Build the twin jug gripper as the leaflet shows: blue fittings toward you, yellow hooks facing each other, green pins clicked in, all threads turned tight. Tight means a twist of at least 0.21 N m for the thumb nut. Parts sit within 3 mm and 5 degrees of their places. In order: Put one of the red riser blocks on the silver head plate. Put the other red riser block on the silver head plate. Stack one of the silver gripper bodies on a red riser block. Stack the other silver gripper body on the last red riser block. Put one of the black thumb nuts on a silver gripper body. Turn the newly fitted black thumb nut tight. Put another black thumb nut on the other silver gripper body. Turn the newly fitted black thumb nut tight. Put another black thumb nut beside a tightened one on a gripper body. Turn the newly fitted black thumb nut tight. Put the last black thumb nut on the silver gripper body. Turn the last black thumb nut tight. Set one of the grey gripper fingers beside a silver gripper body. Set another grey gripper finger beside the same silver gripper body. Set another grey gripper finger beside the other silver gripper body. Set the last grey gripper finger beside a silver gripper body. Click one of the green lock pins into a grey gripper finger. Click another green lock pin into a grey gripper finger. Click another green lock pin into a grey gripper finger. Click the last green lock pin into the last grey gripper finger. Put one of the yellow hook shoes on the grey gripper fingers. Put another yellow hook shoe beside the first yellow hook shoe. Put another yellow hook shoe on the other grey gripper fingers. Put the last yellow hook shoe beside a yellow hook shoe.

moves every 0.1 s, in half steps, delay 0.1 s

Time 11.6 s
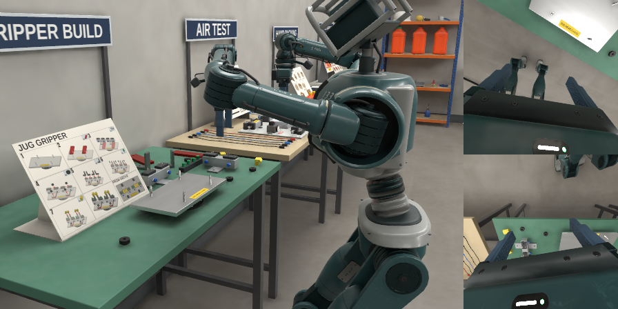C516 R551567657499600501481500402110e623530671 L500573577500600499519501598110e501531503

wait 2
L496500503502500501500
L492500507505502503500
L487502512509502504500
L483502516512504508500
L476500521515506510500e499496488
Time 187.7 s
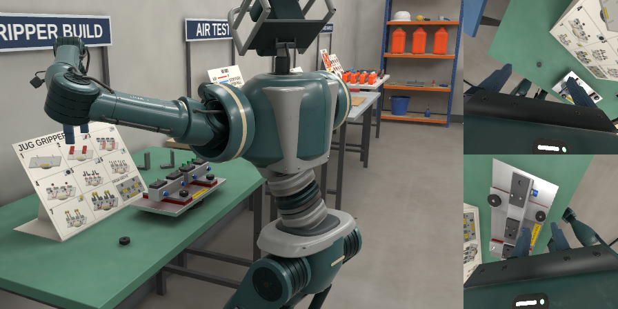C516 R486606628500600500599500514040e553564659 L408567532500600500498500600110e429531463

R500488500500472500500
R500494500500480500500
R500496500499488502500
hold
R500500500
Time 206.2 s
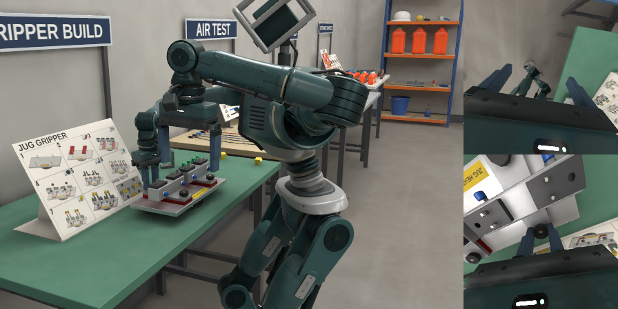C516 R439625599499600499441499419027e454565673 L483567472500600500413500550110e554532455

R498500504504622497500
R498500504504622497500
R498500504504622497500
R498500504504624497500
R500500504504624497500
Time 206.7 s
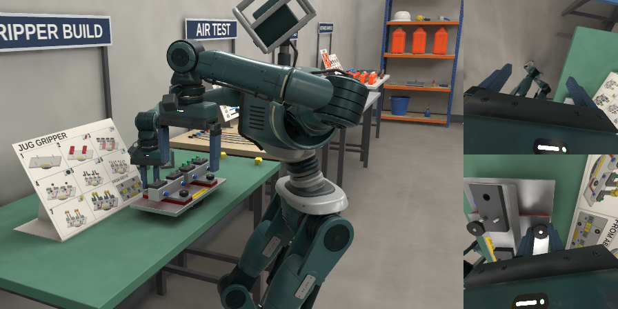C516 R438625599499600499404499527027e455569673 L483567472500600500413500550110e554532455

R500500504502622496500e501506498
R500500504502622496500
R500500504502622496500
R500500504502622496500
R501500503502624496500
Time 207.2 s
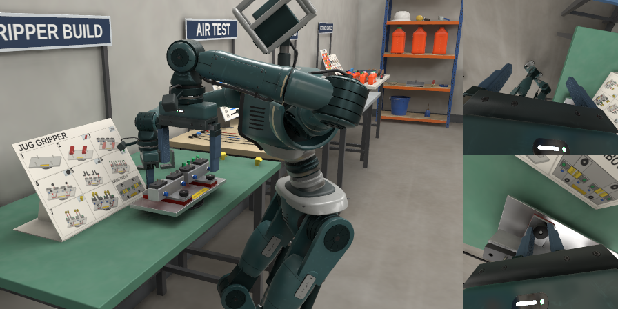C516 R438626599499600499471500596027e455571673 L483567472500600500413500550110e554532455

R501500503502624496500
R501500503502622496500
R499500502502620496500
R499500502502620496500
R499500502504612497500e502508496
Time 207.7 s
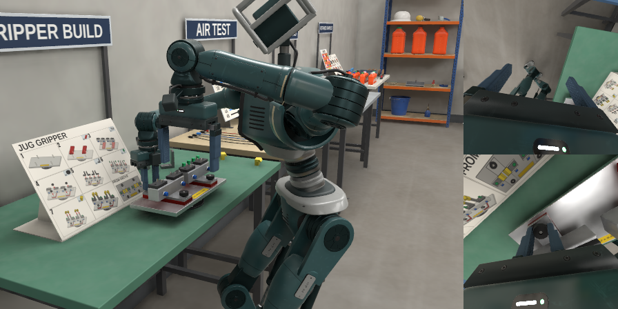C516 R438626599499600499580501560027e457575673 L483567472500600500413500550110e554532455

R499500502504572497500
R499500502501528498500
hold
R499500502501500498500
R499500502501492498511
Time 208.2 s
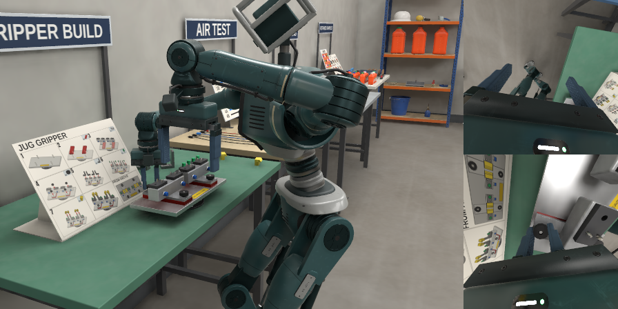C516 R438626599499600499600501510027e457577673 L483567472500600500413500550110e554531455

R499500502501450498500
R499500502500406500500
R500500500498384499500
R501500498498380499500
R500500500497380501500
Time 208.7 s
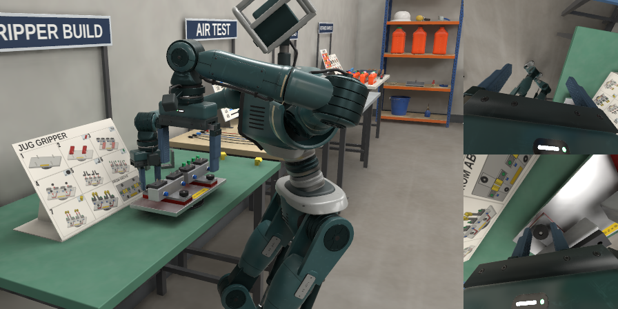C516 R438626599500600500579500562038e457575673 L483567472500600500413500550110e554531455

R500500500499380502500e495482502
R500500500499380502500
R501500498497380501500
R500500500497380501500
R500500500497380501500
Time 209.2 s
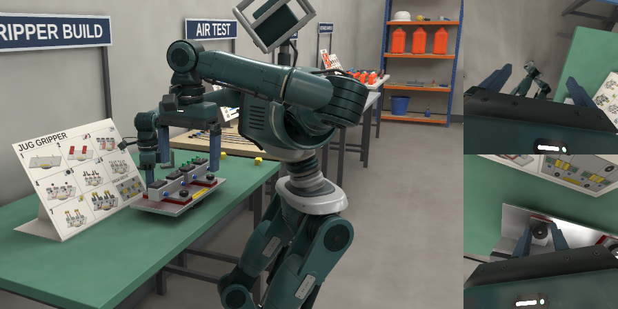C516 R438626599500600500480500598038e455571673 L483567472500600500413500550110e554532455

R500500500497380501500
R500500500499380502500e496482500
R500500500499380502500
R501498498497380501500
R500500500498380499500
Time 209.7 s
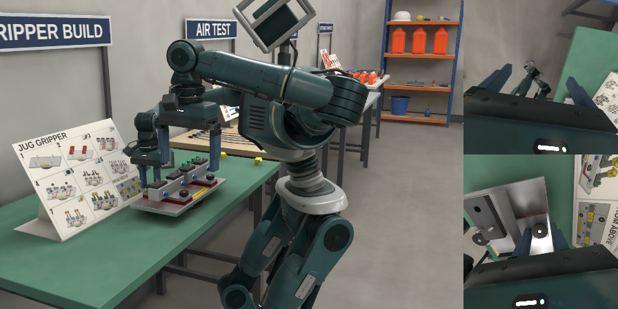C516 R438626599499600500407500537038e455568673 L483567472500600500413500550110e554531455

R500500500499380502500
R500500500499380502500
R500500500497380501500
R500500500497380501500
R500500500497380501500e496484498
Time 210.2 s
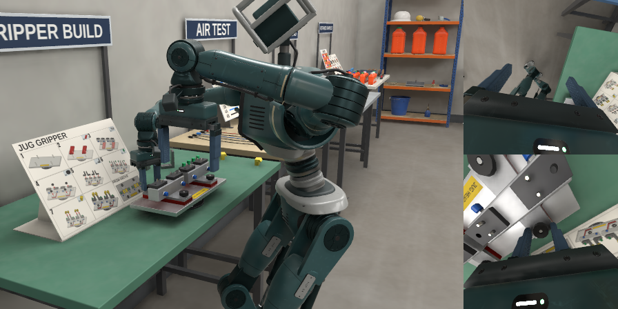C516 R438626599500600500433499426038e454566673 L483567472500600500413500550110e554531455

R500500500499380502500
R500500500499382502500
R500500500500380500500
R500500500500380500500
R500500500497380501500
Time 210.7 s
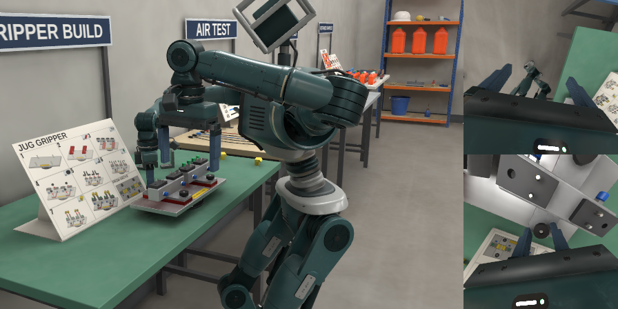C516 R438626599499600499525500403038e454563673 L483567472500600500413500550110e554532455

R500500500497396501462
R500500500500478500500
R500500500503568499500e499500497
R497500501503612499500
R497500501503620499500
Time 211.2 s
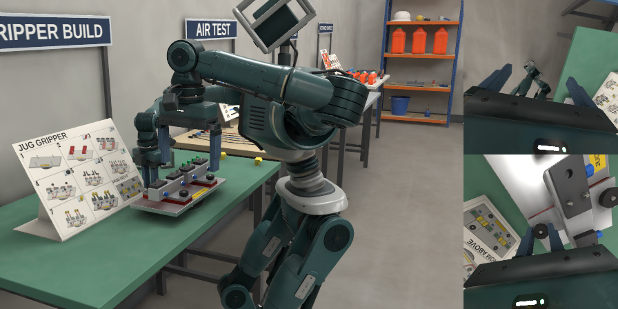C516 R438626599500600500577500437028e453562673 L483567472500600500413500550110e554531455

R497500501503622499500
R497500501503622499500
R497500501503622499500
R496500503503622499500
R498500504503622499500e500500500
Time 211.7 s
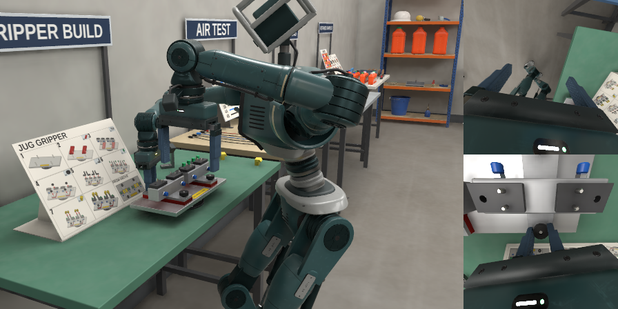C516 R439626599500600499480499402027e454565673 L483567472500600500413500550110e554531455

R498500504503622499500
R498500504504622497500
R498500504504622497500
R498500504504622497500
R498500504504622497500
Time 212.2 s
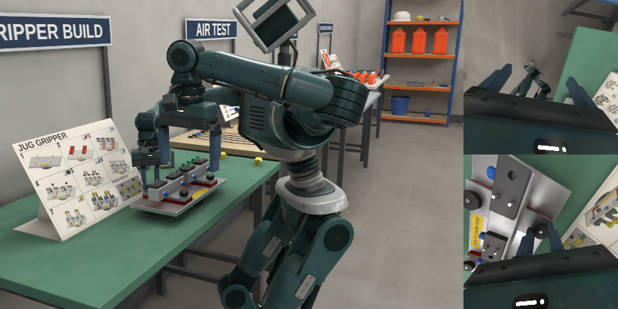C516 R438626599499600498401499485027e455567674 L483567472500600500413500550110e554532455

R498500504504622496500
R498500504502622496500
R500500504502622496500
R500500504502622496500
R500500504502622496500
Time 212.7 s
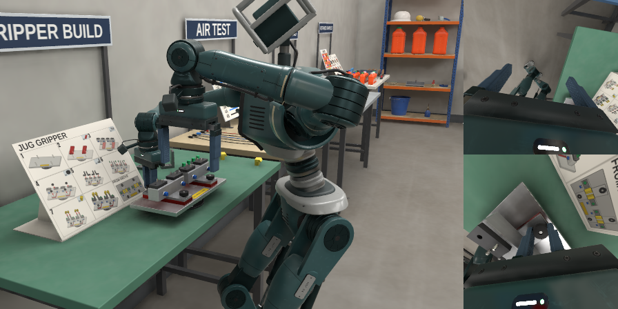C516 R438626599499600499442500582027e455570673 L483567472500600500413500550110e554532455

R498500504502622496500
R498500504502622496500
R499500502503622499500
R499500502503622499500
R499500502504620497500e501508498
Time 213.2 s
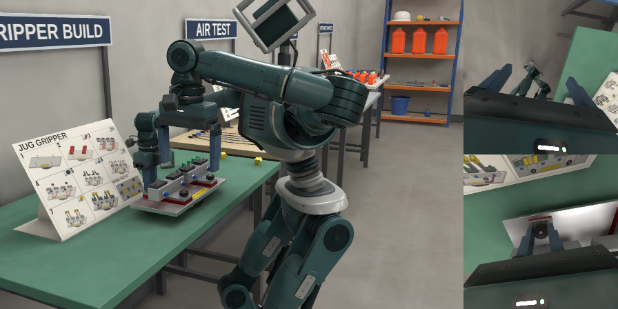C516 R438626599500600499537501593027e456574673 L483567472500600500413500550110e554532455

R499500502504620497500
R499500502504612497500
R499500502502572496500
R499500502501528498500
hold
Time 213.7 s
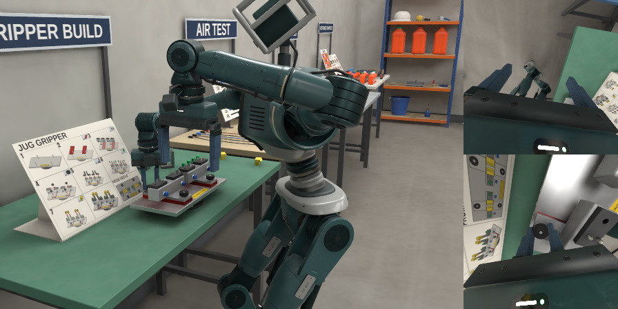C516 R438626599499600499599501512027e457577673 L483567472500600500413500550110e554532455

hold
R499500502501450498511
R499500502500402500500
R500500500500380500500
R500500500500380500500
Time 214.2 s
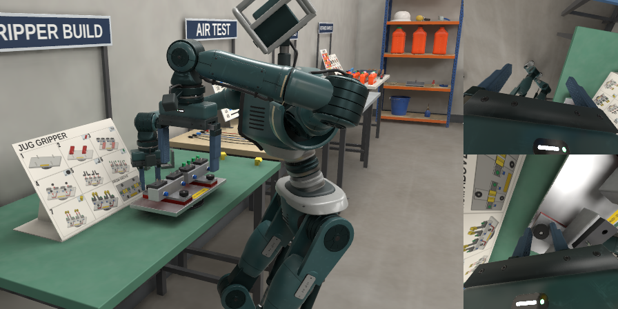C516 R438626599499600500591501542038e457576673 L483567472500600500413500550110e554532455

R500498500497380501500e496482500
R500500500497380501500
R500500500497380501500
R501500498497380501500
R500498500499380502500
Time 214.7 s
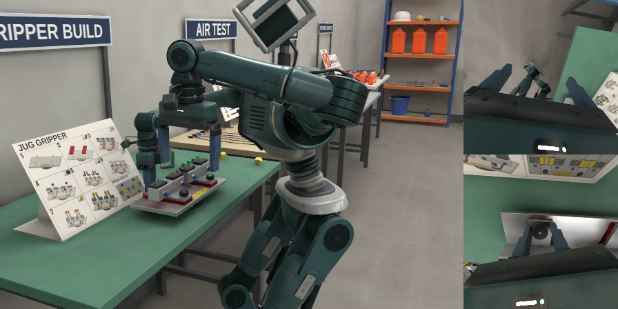C516 R438626599500600500503500600038e456572673 L483567472500600500413500550110e554532455

R500500500499380502500e496482500
R500500500497380501500
R500500500497380501500
R502500501499380502500
R500500500499380502500
